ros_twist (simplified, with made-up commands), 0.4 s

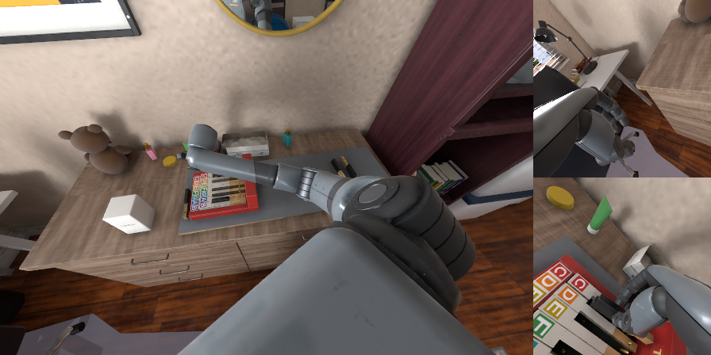R 606 -215 95, -23 -2 -97, 87 -46 -20, 7, tips 16 36 123, 25 59 125, 6 59 124, -13 42 57. L 438 454 176, 2 -1 -100, -90 -43 -1, 23, tips 17 -27 124, 25 -67 125, 6 -67 125, -14 -68 121. Base. Head -38 52. Camera 110 -81 650, 49 -36 -79, -61 -79 -2

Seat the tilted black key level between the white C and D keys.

right_twist: {linear: {x: -0.010, y: 0.009, z: 0.015}, angular: {x: -0.13, y: -0.43, z: -0.01}}
right_gripper: {position: 0.000}
right_thumb: {thumb_x: 0.000, thumb_y: 0.000, thumb_z: 0.000}
right_index: {index_x: 0.000, index_y: 0.000, index_z: 0.000}
right_middle: {middle_x: 0.000, middle_y: 0.000, middle_z: 0.000}
right_ring: {ring_x: 0.000, ring_y: 0.000, ring_z: 0.000}
left_twist: {linear: {x: 0.000, y: 0.000, z: 0.000}, angular: {x: 0.00, y: 0.00, z: 0.00}}
left_gripper: {position: 0.023}
left_thumb: {thumb_x: 0.000, thumb_y: 0.000, thumb_z: 0.000}
left_index: {index_x: 0.000, index_y: 0.000, index_z: 0.000}
left_middle: {middle_x: 0.000, middle_y: 0.000, middle_z: 0.000}
left_ring: {ring_x: 0.000, ring_y: 0.000, ring_z: 0.000}
cmd_vel: {linear: {x: 0.000, y: 0.000}, angular: {z: 0.000}}
head: {pan: 0.00, tilt: 0.00}
